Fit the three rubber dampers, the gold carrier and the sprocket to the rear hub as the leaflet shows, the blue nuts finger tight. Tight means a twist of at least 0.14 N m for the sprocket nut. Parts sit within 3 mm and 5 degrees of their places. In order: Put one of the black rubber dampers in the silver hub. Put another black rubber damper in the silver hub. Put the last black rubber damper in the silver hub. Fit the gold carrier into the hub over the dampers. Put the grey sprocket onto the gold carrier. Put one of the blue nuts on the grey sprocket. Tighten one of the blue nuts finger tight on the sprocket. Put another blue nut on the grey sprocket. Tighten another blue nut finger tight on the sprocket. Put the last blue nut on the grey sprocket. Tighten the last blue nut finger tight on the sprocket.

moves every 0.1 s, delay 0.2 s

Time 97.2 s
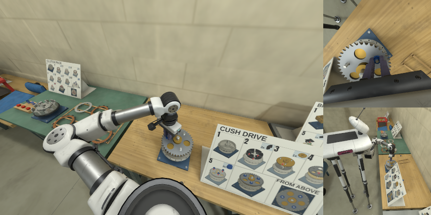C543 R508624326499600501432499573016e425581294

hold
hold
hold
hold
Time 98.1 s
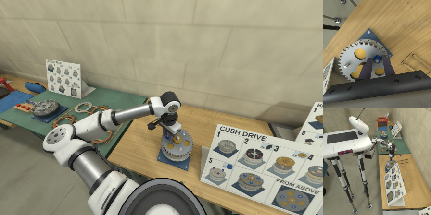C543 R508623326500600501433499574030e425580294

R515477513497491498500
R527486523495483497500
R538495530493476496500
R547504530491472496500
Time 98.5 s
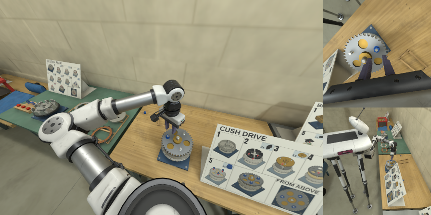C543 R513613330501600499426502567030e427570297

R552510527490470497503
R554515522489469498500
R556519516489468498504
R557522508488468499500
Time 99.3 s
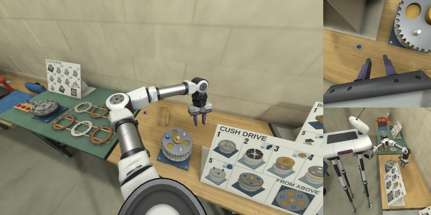C543 R558624345519595475403515481034e460572326

R549529481487477502500
R540530482490481502500
R529528485493486502500
R516525491496492501500
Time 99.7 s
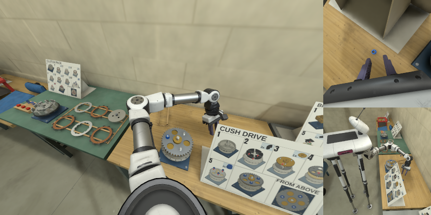C543 R580636338527590466416505445034e476580332

R506521496
R501513499
hold
hold
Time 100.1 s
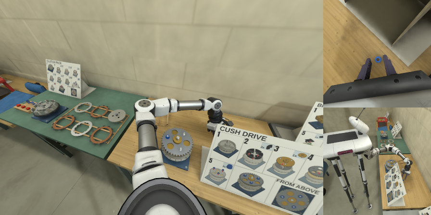C543 R586646335529589464422500437034e482586333

hold
R500507499500497500496
R500514499500495500500
R501515499
R500511500
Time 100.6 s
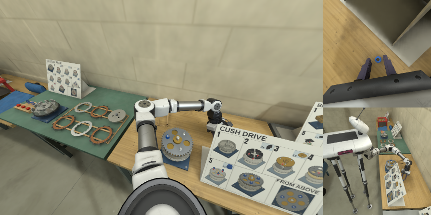C543 R586648335530589465423501436034e481587333

R500506500
hold
hold
R500500500500500500470
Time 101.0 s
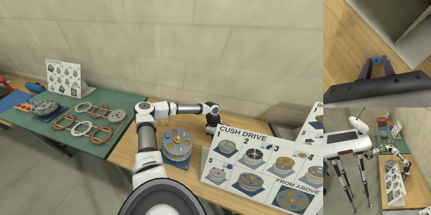C543 R586653335531589466425501434030e481589333

hold
hold
hold
hold
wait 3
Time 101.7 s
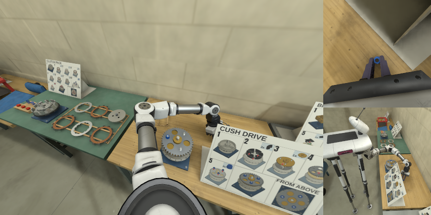C543 R586653335531589466425501434016e481589333

R497487503500498500500
R492474507500496500500
R481465514501491501500
R470462521501486503500
R460463523501481503500
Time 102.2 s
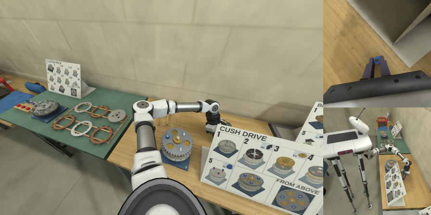C543 R584647336532589467427501432016e479586333

R454465521502477503500e455467480
R451467515502474502500
R449469507501473501500
R450472496500473500500
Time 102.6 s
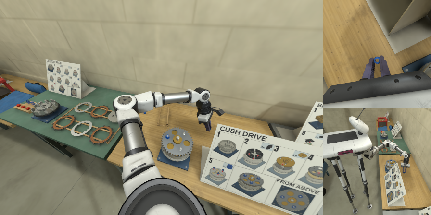C543 R568631345536591479449500414016e462574327

R454476488500474499500
R464482485500479498500
R473488485500485498500
R480492485500489499500
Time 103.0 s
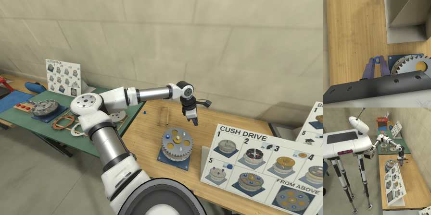C543 R547619344542591496487502401016e440562310

R484493486500490499500
R485495485499491498500
R486496485499492498500
R486498485500492498500
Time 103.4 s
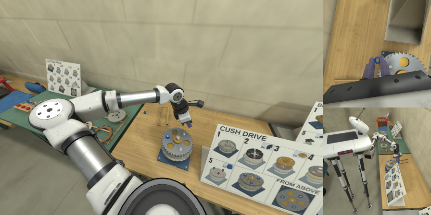C543 R537615338544590505507502400016e430557296

R488501485500492498500
R493507490
R497513496
R499511500
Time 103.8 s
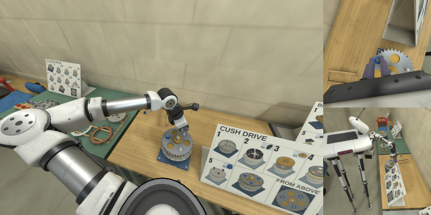C543 R531614331546588510519501402016e423556285

hold
hold
hold
hold
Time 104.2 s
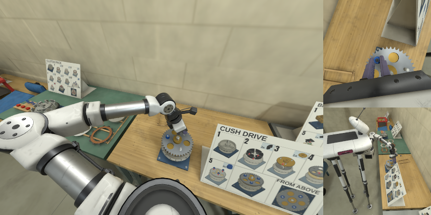C543 R530618330546588510520501402016e423557284

R501502500500499500500
R502504499
R501505499
R500505500
R500505500
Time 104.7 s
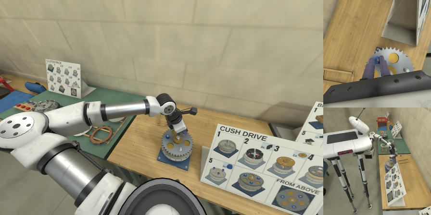C543 R531619330546588511521501402016e423557285

R500505500
R500505500
R500505500
hold
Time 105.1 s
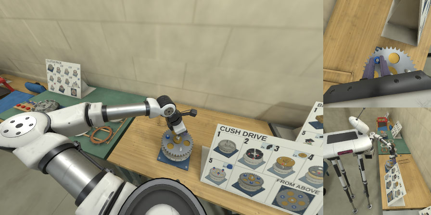C543 R531621330546588511521501402016e423558285

hold
R500500500
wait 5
R500500500500500500514
hold
hold
hold
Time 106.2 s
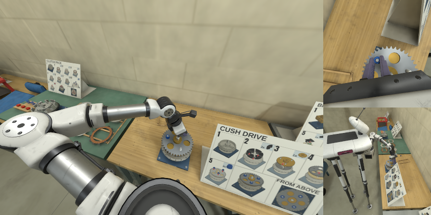C543 R531622330546588511521501402016e423558285

hold
hold
R500500500499500502500
R500500500498500507500
R500500500498500512500
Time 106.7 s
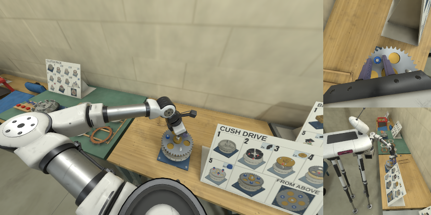C543 R531622330546588511521501402030e423558285

R500500500498500513500e520479520
R499500500497500513500e519491522
R499501500496500514500e518499525
R499501500497500514500e520503526
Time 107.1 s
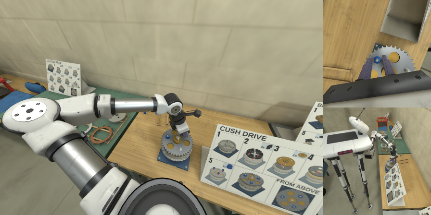C543 R531622330532594508521501402030e429551292

R499500500497500514500e520503525
R499500500497500514500e519504524
R500501500497501512500e519503521
R500501500498500508500
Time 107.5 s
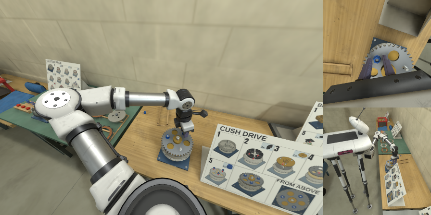C543 R530622330512599503521500402030e437551302

R500500500499500504500
hold
hold
hold
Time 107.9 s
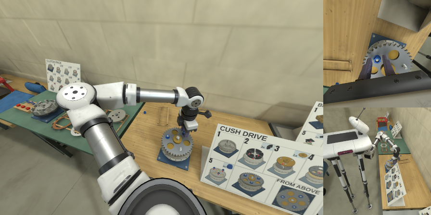C543 R530622330500600500521500402030e443551309

R500501500501500500496
R499502500501495500500
R499502500501476500500e498506501
R500501500500456500500e498507502
R501500500500446500500
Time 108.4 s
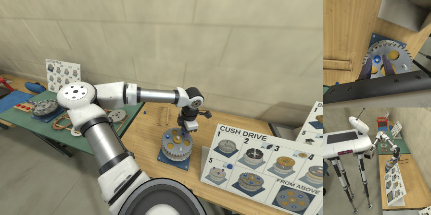C543 R530623330500600501523501403030e443551308

R500500500500444500500e500497499
R500499500500445500500e498506501
R500500500500445500500
R500500500500444500500e500502501
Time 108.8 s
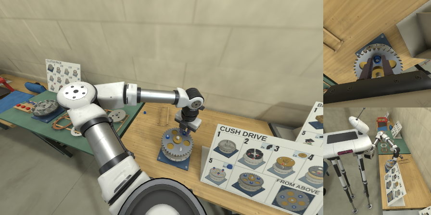C543 R530623330500600501583501444026e443551309

R500500500500444500500e500503501
R500500500500444500500
R500500500500448500474e500501500
R500500500500468500500e496511502
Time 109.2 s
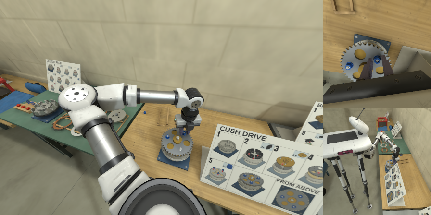C543 R530623330500600501597500523026e443553309

R500500500500488500500
R500500500
hold
hold
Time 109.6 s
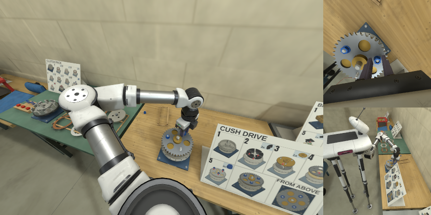C543 R530623330500600501574499568026e443553309

hold
R500501499
R500502499500504500500
R500502499500524500500
R500502499500545500500
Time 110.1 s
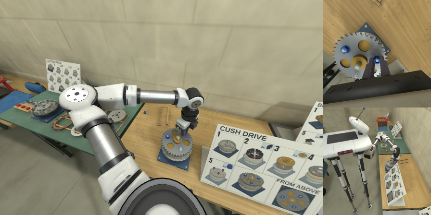C543 R530623330500600501574499568016e443553309

R500502499500555500500
R500502499500558500500e497520504
R499502499500558500500
R499502499500557500500
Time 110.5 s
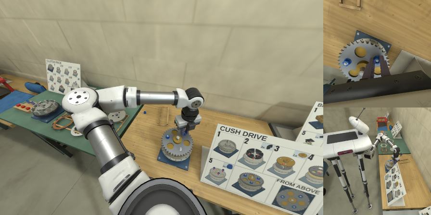C543 R530623330500600501598500519016e442557310

R499502499500557500500
R499502499500558500500
R499503499500558501500
R499503499500558501500
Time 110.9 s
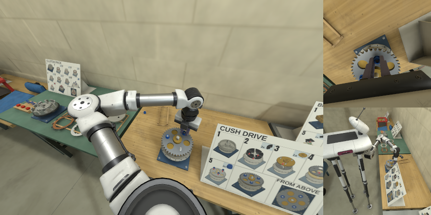C543 R530623330500600501579501439016e441564311

R499503500500558500500
R499503500500557500500
R499503500500557501500e500516503
R499503500500558501500
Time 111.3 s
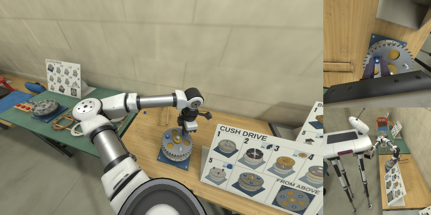C543 R530623330500600501505501400016e441569313

R499503500500558500500
R499503500500558500500
R499503500500557501500
R499503500501557500500
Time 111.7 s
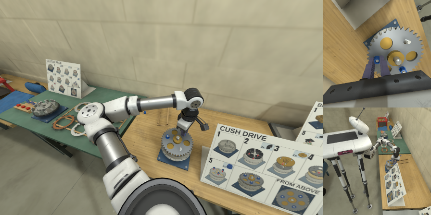C543 R530623330500600501428501430016e442575313

R499503500501558500500
R499503500500558501500e499500500
R500503501500557501500e498490499
R500503500500557500500
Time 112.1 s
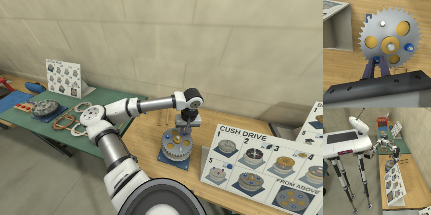C543 R530623330500600501400500508016e442578314

R500503500500558500500
R500503500500554500510
R500503500500534500500
hold
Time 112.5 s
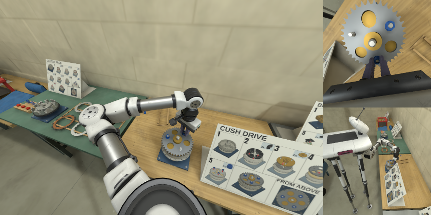C543 R530623330500600501441499581016e442577314

R500502500500503500500
hold
hold
R500500500500498500500
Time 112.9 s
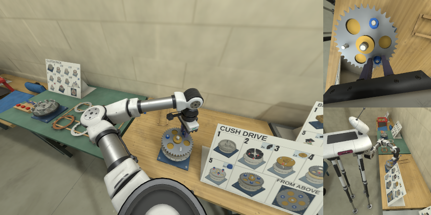C543 R530623330500600501468499595026e442578314

R500500500500491500500
R500500500500485500500
R500499500500482500500
R500499500500481500500
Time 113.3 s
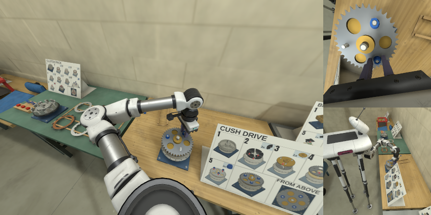C543 R530623330500600501463499593026e442578314

R500499500500480500500
R500500500500478500500
R500500500500465500500
R500500500500450500500
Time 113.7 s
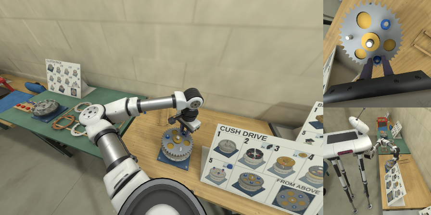C543 R530623330500600501438499578026e442576314

R500500500500443500500e500492499
R500500500500442500500
R500500500500442500500
R500500500500442500500
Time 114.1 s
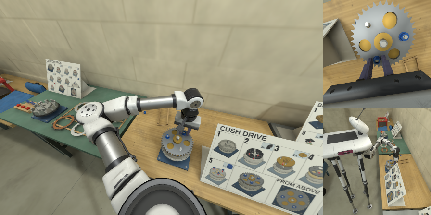C543 R530623330500600501403500523026e441573313

R500500500500442500500
R500500500500442500500
R500499500500442499500
R500499501500442499500
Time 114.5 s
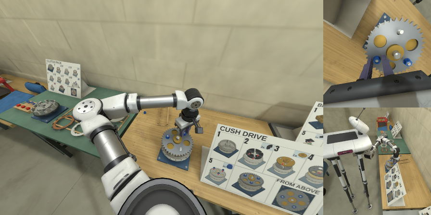C543 R530623330499600501420500440026e442568312

R500500500500442500500e500490498
R500500500500442500500
R500500500500442500500
R500500500500442500500
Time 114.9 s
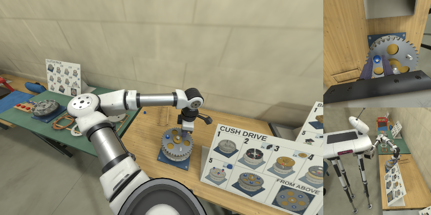C543 R530623330500600501494501400026e442562311

R500500500500442499500
R500500500500442499500
R500500500500442500500
R500500500500442500500e501495499
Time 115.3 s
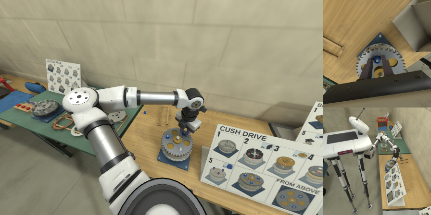C543 R530623330500600501573501431026e442556310

R500500500500442500500e499504501
R500500500500442500500
R500500500500442500500e500500500
R500500500500446500474e498505501
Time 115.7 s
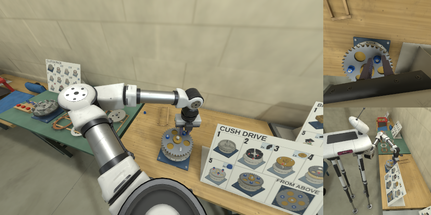C543 R530623330500600501599500511026e443553309

R500500500500466500500
R500500500500487500500
hold
hold
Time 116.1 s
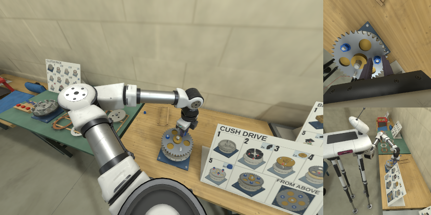C543 R530623330500600501567499574026e443552309

hold
hold
hold
R500500500500525500500
R500500500500549500500
